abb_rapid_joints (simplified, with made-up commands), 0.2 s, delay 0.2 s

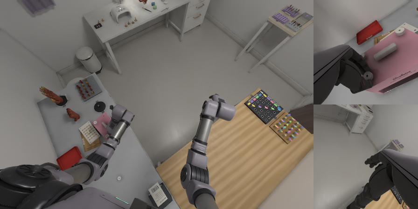R joints 20 -12 81 -12 -64 2, 597 -185 315, 0 0 -100, 100 0 0, 96, tips 15 -12 123, 26 105 124, 5 106 125, -16 106 122, -40 102 103. L joints -2 5 73 -7 -106 161, 249 372 133, 0 0 -100, 95 -31 0, 19, tips 15 -27 124, 22 -61 126, 5 -62 125, -12 -42 56, -28 -40 51. Torso joints 745. Base. Camera 212 21 1052, 34 14 -93, 38 -93 0
T_ROB_R: MoveAbsJ [19.7,-11.7,80.8,-12.5,-63.7,2.1], v10, fine, tool0;
T_ROB_R: g_MoveTo 96.0;
T_ROB_R: Set_thumb [15.0,-12.0,123.1];
T_ROB_R: Set_index [25.9,105.4,124.4];
T_ROB_R: Set_middle [5.0,106.3,125.3];
T_ROB_R: Set_ring [-16.1,106.2,121.7];
T_ROB_R: Set_little [-39.7,102.0,103.2];
T_ROB_L: MoveAbsJ [-2.0,4.9,73.1,-7.1,-106.1,160.6], v10, fine, tool0;
T_ROB_L: g_MoveTo 19.1;
T_ROB_L: Set_thumb [14.6,-27.1,124.4];
T_ROB_L: Set_index [21.7,-60.9,125.6];
T_ROB_L: Set_middle [5.0,-61.7,125.2];
T_ROB_L: Set_ring [-11.7,-41.8,55.9];
T_ROB_L: Set_little [-27.7,-40.1,50.8];
Set_torso [744.7];
Set_base [0.0,0.0,0.0];

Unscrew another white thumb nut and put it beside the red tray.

T_ROB_L: MoveAbsJ [-4.6,2.5,74.6,-17.2,-101.4,148.0], v300, fine, tool0;
T_ROB_L: g_MoveTo 31.0;
T_ROB_L: Set_thumb [14.7,-20.8,123.9];
T_ROB_L: Set_index [22.7,-70.4,125.7];
T_ROB_L: Set_middle [5.0,-70.1,125.2];
T_ROB_L: Set_ring [-11.7,-40.8,59.9];
T_ROB_L: Set_little [-27.7,-39.1,53.8];
